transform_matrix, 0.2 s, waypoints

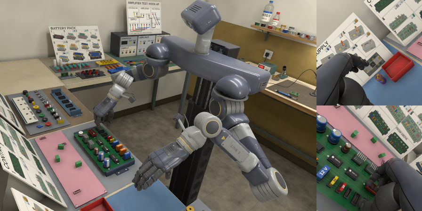R 350 -216 84, -6 -6 -100, 100 5 -6, 17, tips 15 24 124, 15 69 125, 6 43 74, -10 40 66, -22 39 60. L 439 234 192, 19 -4 -98, -96 20 -20, 96, tips 15 12 123, 21 -106 124, 4 -106 125, -13 -107 122, -28 -104 102. Base. Camera 832 599 741, -62 -62 -48, -75 64 14
right matrix: -0.054 0.997 -0.057 0.350 0.997 0.050 -0.058 -0.216 -0.055 -0.060 -0.997 0.084; gripper: 0.017; thumb: 0.015 0.024 0.124; index: 0.015 0.069 0.125; middle: 0.006 0.043 0.074; ring: -0.010 0.040 0.066; little: -0.022 0.039 0.060
left matrix: -0.202 -0.960 0.192 0.439 -0.979 0.198 -0.040 0.234 0.001 -0.196 -0.981 0.192; gripper: 0.096; thumb: 0.015 0.012 0.123; index: 0.021 -0.106 0.124; middle: 0.004 -0.106 0.125; ring: -0.013 -0.107 0.122; little: -0.028 -0.104 0.102
base: 0.000 0.000 0.000

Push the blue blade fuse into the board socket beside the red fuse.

right matrix: 0.000 1.000 -0.010 0.355 1.000 0.000 -0.003 -0.222 -0.003 -0.010 -1.000 0.086; middle: 0.006 0.044 0.074; ring: -0.011 0.040 0.066; little: -0.021 0.039 0.060
left matrix: -0.202 -0.961 0.192 0.440 -0.979 0.198 -0.040 0.235 0.000 -0.196 -0.981 0.192
